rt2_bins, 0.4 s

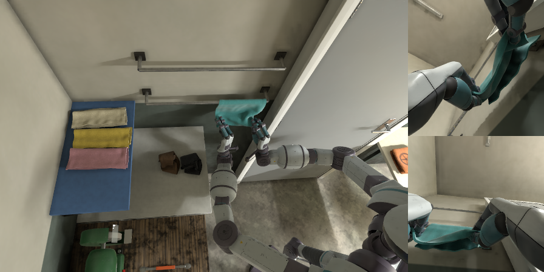R 741 -184 1152, 88 -15 46, -45 7 89, 0, tips 20 44 154, 27 62 154, 6 59 154. L 867 -50 1150, 88 -20 44, 43 -10 -90, 0, tips 22 -45 154, 33 -63 155, 6 -59 154. Base. Camera 474 547 2227, 31 -38 -87, -68 -73 8

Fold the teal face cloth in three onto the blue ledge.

0 113 140 160 132 141 128 255 128 128 128 128 128 128 128 128 128 110 147 161 131 139 127 255 128 128 128 128 128 128 128 128 128 128 128 128
